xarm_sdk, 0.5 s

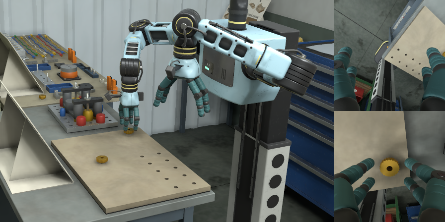R 334 -239 58, 0 0 -100, -20 -98 0, 46, tips 18 -31 131, 19 32 131, -19 34 131, -19 -34 131. L 433 317 334, 0 0 -100, 57 -82 0, 112, tips 19 66 131, 19 -66 131, -19 -66 131, -19 66 131. Base. Camera 1139 1526 831, -45 -82 -35, -88 46 5
right.set_servo_cartesian([333.7, -238.9, 57.8, -179.8, 0.0, -11.4])
right.set_gripper_position(353)
right.move_thumb(18.5, -30.9, 131.5)
right.move_index(18.6, 31.7, 131.4)
right.move_middle(-18.6, 33.6, 131.4)
right.move_ring(-18.6, -33.8, 131.5)
left.set_servo_cartesian([433.3, 316.8, 334.2, 180.0, 0.0, 34.5])
left.set_gripper_position(850)
left.move_thumb(18.6, 66.1, 131.0)
left.move_index(18.6, -66.1, 131.0)
left.move_middle(-18.6, -66.1, 131.0)
left.move_ring(-18.6, 66.1, 131.0)
base.move(0.0, 0.0, 0.0)

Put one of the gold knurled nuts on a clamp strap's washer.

right.set_servo_cartesian([332.8, -239.7, 36.9, -179.7, 0.0, -11.4])
right.set_gripper_position(252)
right.move_thumb(18.5, -25.2, 130.5)
right.move_index(18.6, 26.6, 130.4)
right.move_middle(-18.6, 25.6, 130.5)
right.move_ring(-18.6, -25.9, 130.6)
left.set_servo_cartesian([433.2, 316.7, 334.2, 180.0, 0.0, 34.5])
base.move(-0.1, -0.1, 0.0)
